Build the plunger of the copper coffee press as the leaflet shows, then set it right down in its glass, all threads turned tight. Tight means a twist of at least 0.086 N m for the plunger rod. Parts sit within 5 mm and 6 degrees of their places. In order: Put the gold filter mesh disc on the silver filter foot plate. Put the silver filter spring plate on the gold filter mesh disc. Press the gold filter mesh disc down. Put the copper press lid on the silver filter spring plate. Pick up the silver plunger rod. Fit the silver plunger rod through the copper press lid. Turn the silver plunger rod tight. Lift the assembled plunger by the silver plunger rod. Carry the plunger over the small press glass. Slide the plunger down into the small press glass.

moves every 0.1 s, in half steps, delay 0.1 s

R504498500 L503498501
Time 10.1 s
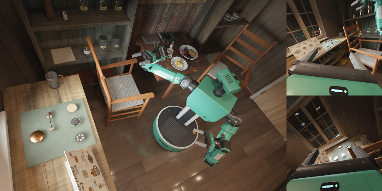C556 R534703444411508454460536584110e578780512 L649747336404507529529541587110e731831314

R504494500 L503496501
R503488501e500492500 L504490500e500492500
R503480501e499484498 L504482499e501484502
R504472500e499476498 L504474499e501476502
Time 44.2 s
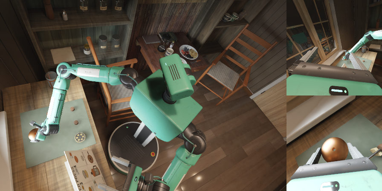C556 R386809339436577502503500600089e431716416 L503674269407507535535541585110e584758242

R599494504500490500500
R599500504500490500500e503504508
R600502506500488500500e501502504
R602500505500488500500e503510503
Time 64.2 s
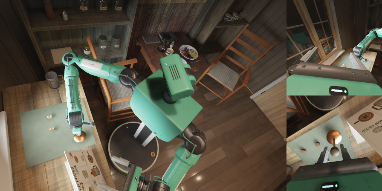C556 R455784341500600500532500405041e434712430 L503674269407507535535541585110e583758242

R502496499501398502500
R503498501503398501500
R503498501503398501500
R503498501501398502500
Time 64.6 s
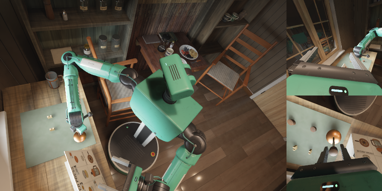C556 R455784341500600500590500456041e433711429 L503674269407507535535541585110e583758242

R502498499501398502500e494486496
R502498499501398502500
R503498501501398504500
R503498501501398502500
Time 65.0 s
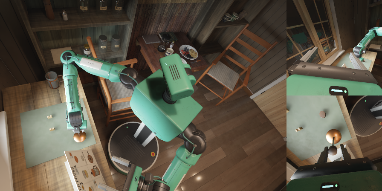C556 R455784341500600500595500531041e433708429 L503674269407507535535541585110e583758242

R500496500501398502500
R501498502501398502500
R503498501501396502500
R504498500501396502500e496492495
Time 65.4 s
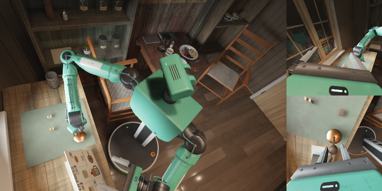C556 R455784341500600499545500589041e433707429 L503674269407507535535541585110e583758242

R503498501501398502500
R503498501501398502500
R503498501501398502500e497490491
R503498501501412502480
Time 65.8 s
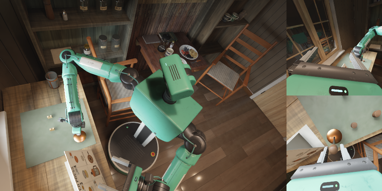C556 R455784342501600500469501595041e432705428 L503674269407507535535541585110e583758242

R502498499501484502500
R502498499500562500500
R503498501499596498500
R503498501499602498500
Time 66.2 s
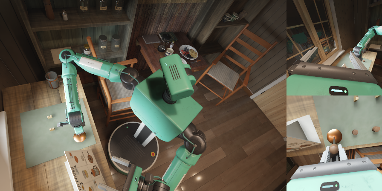C556 R455784341501600500475500597028e432706429 L503674269407507535535541585110e583758242

R503498501499602498500e500504496
R503498501500604500500
R503500501500602500500
R504500500499602498500
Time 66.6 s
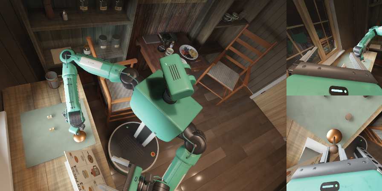C556 R455784341500600499550501586028e433707429 L503674269407507535535541585110e583758242

R503500501499602498500
R503500501499602498500e499506498
R503500501499602496500
R503500501499602496500
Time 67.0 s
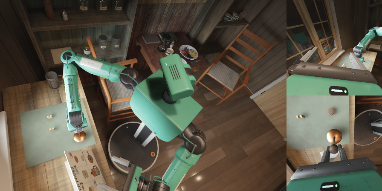C556 R455784341499600499596501526028e433709430 L503674269407507535535541585110e583758242

R505500502499604498500
R504500500499602498500
R504500500499602496500e500506496
R503502501499604496500
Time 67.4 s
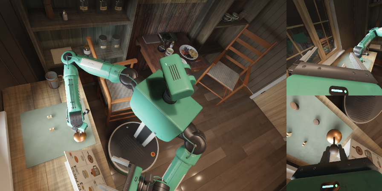C556 R455784341499600500587501451028e434711430 L503674269407507535535541585110e583758242

R503500501499602498500
R503500501499602498500
R503500501497602499500
R503500501499604498500e501508497
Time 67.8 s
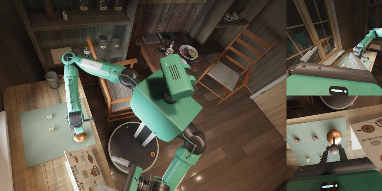C556 R455784341500600500527500404028e434713430 L503674269407507535535541585110e583758242

R503500501499602498500
R503500501499602498500
R504500500499602498500
R504500500500596500500e500508496
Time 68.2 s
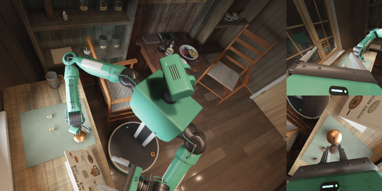C556 R455784342500600500451500413028e435715431 L503674269407507535535541585110e583758242

R504500500500558500500
R502500499500520500500
hold
hold
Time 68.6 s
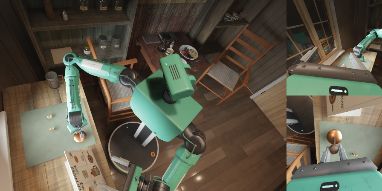C556 R455784342500600500423500436028e435715431 L503674269407507535535541585110e583758242

R504500500500456500513
R504500500501412502500
R502500499503396501500
R502498499503396501500e493488492
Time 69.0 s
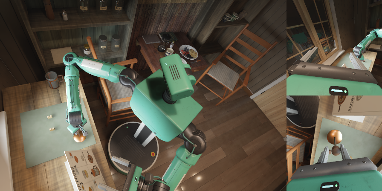C556 R455784342500600500456500410041e435714430 L503674269407507535535541585110e583758242

R502498499501398502500
R502496499501398502500
R503496501501398502500
R503498501501396502500
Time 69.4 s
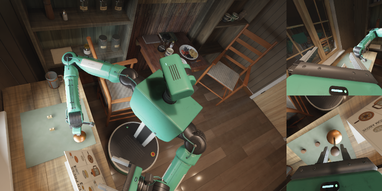C556 R455784341500600500532500405041e434712430 L503674269407507535535541585110e583758242

R503498501501398502500
R503498501501398502500e497492492
R502498499501398502500
R502498499501398502500
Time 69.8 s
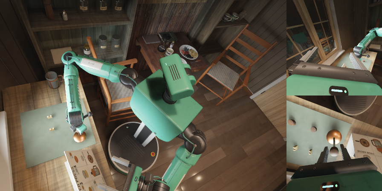C556 R455784342500600500590500456041e434710430 L503674269407507535535541585110e583758242

R502498499501398504500e495490493
R503498501501398504500
R504498500503398501500
R504498500503396501500
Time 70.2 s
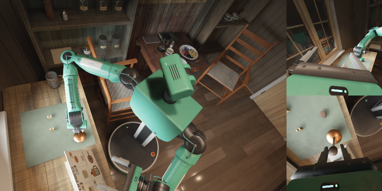C556 R455784342500600499595501532041e433708429 L503674269407507535535541585110e584758242

R502498499501398502500
R502498499501398502500
R503498501501398502500e495488493
R503498501501398502500
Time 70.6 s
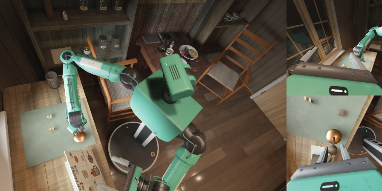C556 R455784341500600500545500589041e432707429 L503674269407507535535541585110e583758242

R502496499501398502500
R504498500501398502500
R503498501501398502500
R503498501501412502480
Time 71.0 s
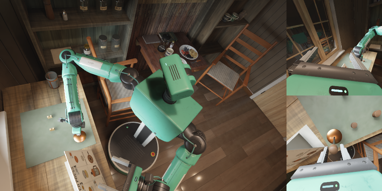C556 R455784342501600500469501595041e432705428 L503674269407507535535541585110e583758242

R502498499500484500500
R502498499500562500500e499502496
R503498501500596500500
R503498501499602498500
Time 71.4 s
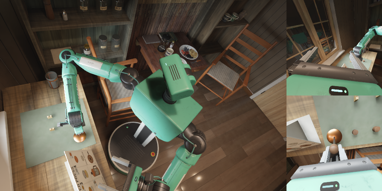C556 R455784341500600500474500597028e432706428 L503674269407507535535541585110e583758242

R503498501499602498500
R503498501499602498500e500504500
R503500501500602500500
R503500501500604500500
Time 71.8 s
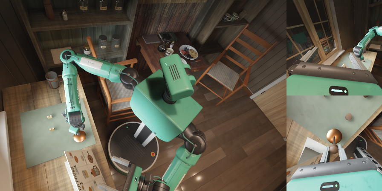C556 R455784341500600499550501587028e433707429 L503674269407507535535541585110e583758242

R504500500499602498500
R503500501499602496500
R503500501499604498500e500506494
R503500501499602498500
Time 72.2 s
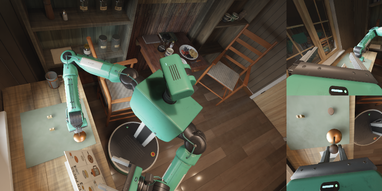C556 R455784341499600499597501526028e433709430 L503674269407507535535541585110e583758242

R504500500499602498500
R504500500499602496500
R503502501499602496500
R503500501499602498500e500508496
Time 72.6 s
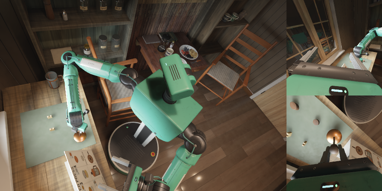C556 R455784341499600500587501451028e434711430 L503674269407507535535541585110e583758242

R503500501499604498500
R503500501497602499500
R503500501497602499500e502506499
R503500501499602498500
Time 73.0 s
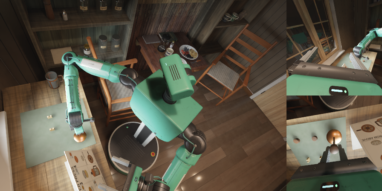C556 R455784341500600500527500404028e434712430 L503674269407507535535541585110e583758242

R503500501499602498500
R504500500499602498500
R504500500499602498500
R503500501499596498500e500506496
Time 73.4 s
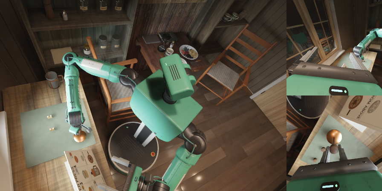C556 R455784341500600500451500413028e435715431 L503674269407507535535541585110e583758242

R503500501502560499500
R504500500502520499500
R504500500
R504500500500500500500
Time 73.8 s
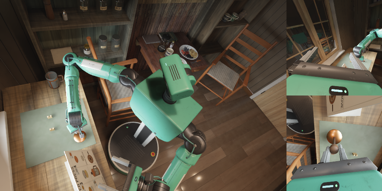C556 R455784342500600501423500436028e435715431 L503674269407507535535541585110e583758242

hold
hold
R503500501500456500512
R503500501503412501500
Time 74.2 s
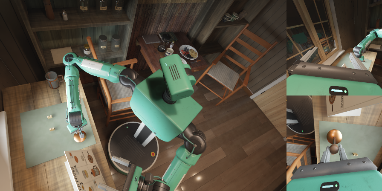C556 R455784342500600500432500427030e435714431 L503674269407507535535541585110e583758242

R504500499503398501500
R504498499501396502500
R502496499501396502500e496490495
R503496501501398502500
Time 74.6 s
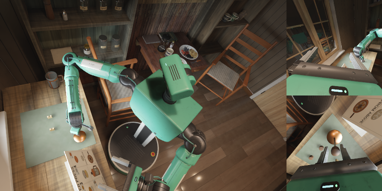C556 R455784342500600500504500400040e434713430 L503674269407507535535541585110e583758242

R502498499501398502500
R502498499501398502500
R502498499503398501500e493488494
R503498501503398501500
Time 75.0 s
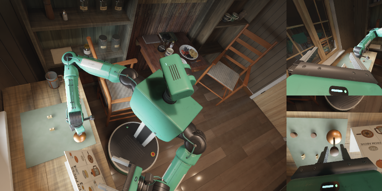C556 R455784341500600500566500425040e434712430 L503674269407507535535541585110e583758242

R503498501501396502500
R503498501501398502500
R502498499501398502500
R502498499501398502500
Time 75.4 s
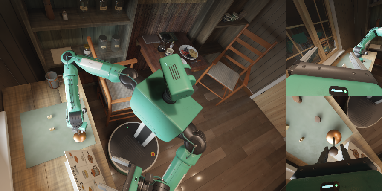C556 R455784341500600499600500503040e433710430 L503674269407507535535541585110e583758242

R503498501501398502500e495486493
R503498501501398502500
R502498499501398504500
R503498501501398504500
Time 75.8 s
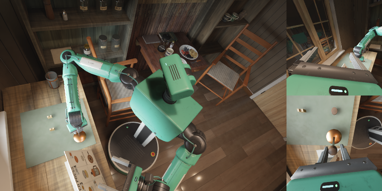C556 R455785341500600499569500572040e433707429 L503674269407507535535541585110e583758242

R504498500501396502500
R503498501503396501500
R502498499503398501500
R502498499501398502500e495488493
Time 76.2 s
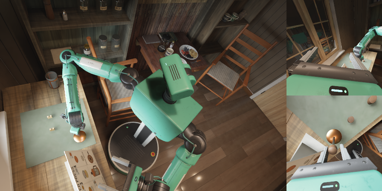C556 R455785341501600500498500600040e432706428 L503674269407507535535541585110e583758242

R504498500501398502500
R504496500501412502481
R503498501500484500500
R502498499497562499500
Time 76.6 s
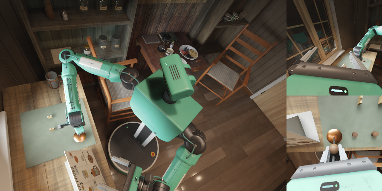C556 R455785342501600500450500586028e432705428 L503674269407507535535541585110e584758242

R502498499497598499500
R503498501499602498500
R503498501499602498500e499502498
R503498501499602498500
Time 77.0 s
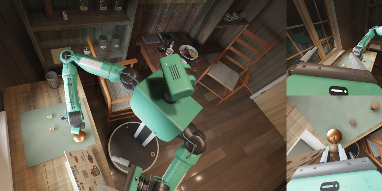C556 R455784341501600499513501599028e432706429 L503674269407507535535541585110e584758242

R503500501499602498500
R503500501501602497500
R503500501501604497500
R503500501499604498500
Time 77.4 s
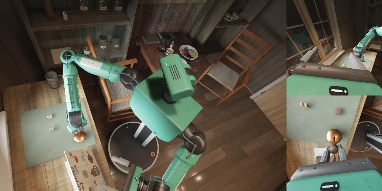C556 R455784341500600499579501561028e433708429 L503674269407507535535541585110e583758242

R504500500499602498500e500506494
R504500500499602498500
R503500501499602498500
R503500503499602496500
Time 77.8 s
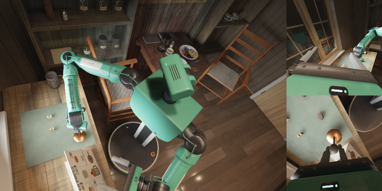C556 R455784341499600500597501478028e433710429 L503674269407507535535541585110e583758242

R503500501499602496500
R504500500499602498500e499506498
R504500500499604498500
R503500501499604498500
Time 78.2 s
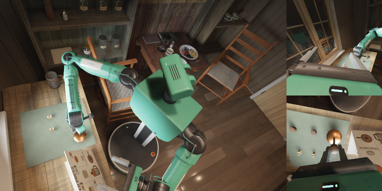C556 R455784341499600500553501416028e434711430 L503674269407507535535541585110e583758242

R503500501499602498500
R503500501499602498500
R503500501500602500500e500508496
R503500501500602500500
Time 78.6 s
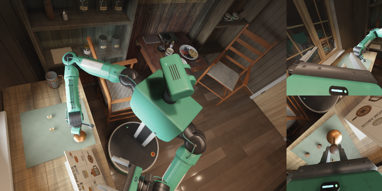C556 R455784342500600500478500402028e434713430 L503674269407507535535541585110e583758242

R504500500499602498500
R504500500499596498500
R504500500500560500500
R503500501500520500500
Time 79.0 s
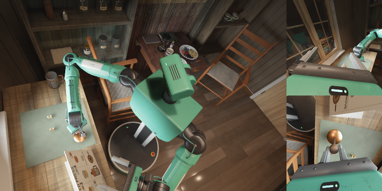C556 R455784342500600500424500435028e435715431 L503674269407507535535541585110e583758242

hold
hold
R504500499501456502512e495494491
R504500499501412502500
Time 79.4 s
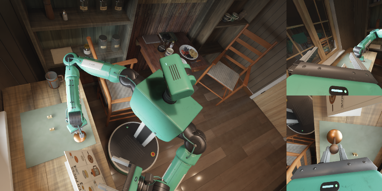C556 R455785342500600500432500426033e435715431 L503674269407507535535541585110e583758242

R502500499503398501500
R502498499503398501500
R503496501501398502500
R503496501501398502500e496488495
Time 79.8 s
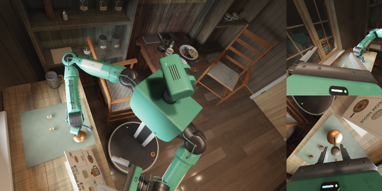C556 R455785342500600501504501400040e434713430 L503674269407507535535541585110e583758242

R502498499501398502500
R502498499501398502500
R503498501503398501500
R503498501503398501500
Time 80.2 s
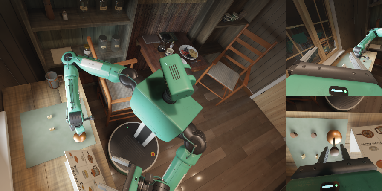C556 R455785342500600500573500431040e434711430 L503674269407507535535541585110e583758242

R502498499501398502500e494486496
R502498499501396502500
R502496499501396502500
R503498501501398502500
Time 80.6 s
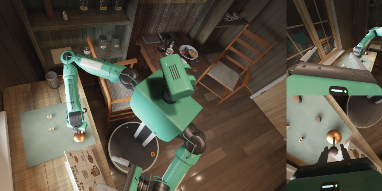C556 R455785341500600500600500493040e433709429 L503674269407507535535541585110e583758242

R503498501501398502500
R504498500501398502500
R504498499501398502500
R502498499501396502500e496490489
